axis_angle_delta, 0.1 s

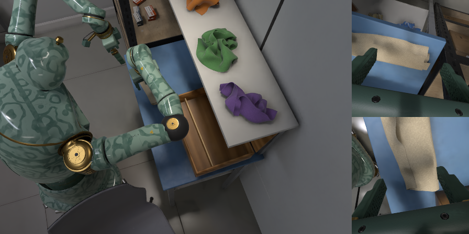R 507 -64 86, 9 1 -100, 97 -23 8, 80. L 480 109 136, 19 -17 -97, 32 94 -10, 100. Base. Camera 237 -623 1144, 23 32 -92, 80 -59 0

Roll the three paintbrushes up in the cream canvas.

right position: 0.6 0.9 -0.5; rotation: -0.12 0.82 0.56 0.9; gripper: 7.7
left position: 0.0 0.0 0.0; rotation: -0.19 0.19 0.96 0.1
base: 0.0 0.0 0.0
